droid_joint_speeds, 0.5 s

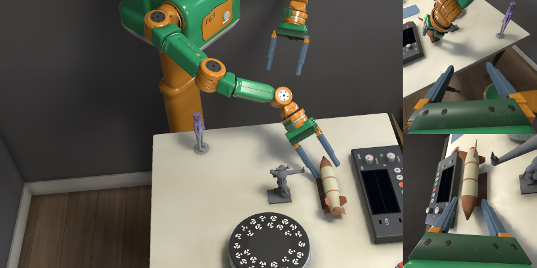R joints 76 10 -104 50 -147 46 132, 617 -122 49, 77 -13 -62, -57 -57 -59, 56. L joints 57 67 -63 133 -94 46 -10, 343 46 145, 27 -71 -64, -93 -36 0, 80. Torso joints 887. Camera 1197 -1054 1353, -52 45 -72, 73 68 -10

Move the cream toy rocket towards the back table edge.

[-0.03, -0.06, 0.00, -0.13, 0.00, -0.05, -0.03, 0.59, 0.00, 0.00, 0.00, 0.00, 0.00, 0.00, 0.00, 0.00, 0.000]
